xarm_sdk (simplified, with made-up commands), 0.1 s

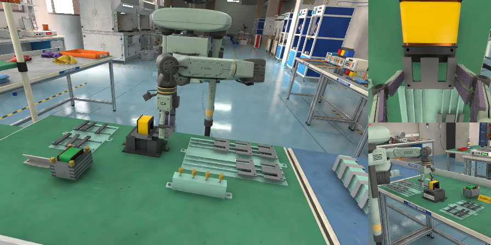R 599 -1 87, 0 0 -100, -100 -1 0, 95. Base. Camera 1325 186 466, -90 -14 -42, -18 98 6
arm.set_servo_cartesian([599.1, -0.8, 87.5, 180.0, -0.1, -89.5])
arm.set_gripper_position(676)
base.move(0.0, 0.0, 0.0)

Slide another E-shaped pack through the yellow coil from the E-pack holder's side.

arm.set_servo_cartesian([598.3, -4.9, 87.5, 180.0, -0.1, -89.5])
arm.set_gripper_position(606)
